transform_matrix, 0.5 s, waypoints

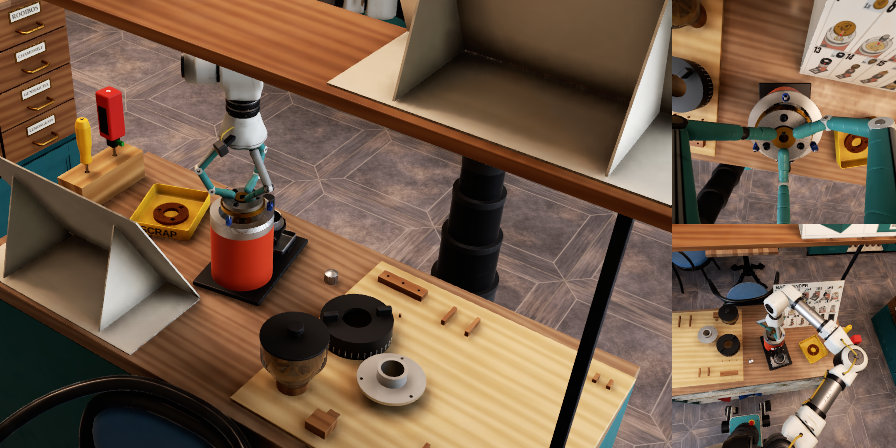R 542 -254 1010, 0 0 -100, -32 -95 0, 25, tips 0 -17 166, 17 10 167, -17 9 167. Base. Camera 1653 625 1991, -70 -42 -58, -55 83 6
matrix: 0.946 -0.325 0.001 0.542 -0.325 -0.946 0.002 -0.254 0.000 -0.002 -1.000 1.010; gripper: 0.025; thumb: 0.000 -0.017 0.166; index: 0.017 0.010 0.167; middle: -0.017 0.009 0.167
base: 0.000 0.000 0.000

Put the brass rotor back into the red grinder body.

matrix: 0.940 -0.341 0.000 0.541 -0.341 -0.940 0.003 -0.256 -0.001 -0.003 -1.000 1.005; gripper: 0.010; thumb: 0.000 -0.002 0.157; index: -0.005 0.000 0.153; middle: 0.003 -0.003 0.154
